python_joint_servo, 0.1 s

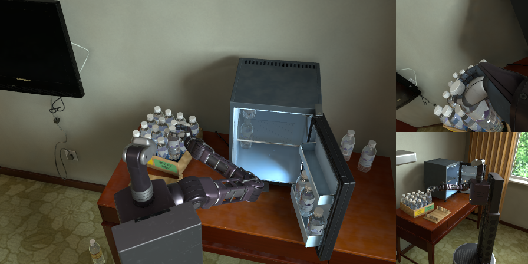R joints 11 60 -15 120 11 -35 139, 550 -256 244, 71 68 -16, 68 -73 -7, 24, tips 13 20 105, 20 58 105, 5 56 105, -9 36 47, -18 35 43. Torso joints 629. Base. Camera -770 103 1425, 71 -26 -66, -37 -93 -3
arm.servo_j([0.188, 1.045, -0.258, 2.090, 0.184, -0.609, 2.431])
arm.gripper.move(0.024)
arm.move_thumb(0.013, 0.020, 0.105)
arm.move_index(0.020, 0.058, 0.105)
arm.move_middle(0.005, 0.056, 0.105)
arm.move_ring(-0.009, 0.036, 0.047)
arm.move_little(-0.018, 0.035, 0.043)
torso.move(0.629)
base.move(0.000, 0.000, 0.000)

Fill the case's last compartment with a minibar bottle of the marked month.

arm.servo_j([0.188, 1.044, -0.259, 2.088, 0.184, -0.607, 2.430])
arm.gripper.move(0.009)
arm.move_thumb(0.017, 0.040, 0.099)
arm.move_index(0.019, 0.047, 0.102)
arm.move_middle(0.005, 0.048, 0.102)
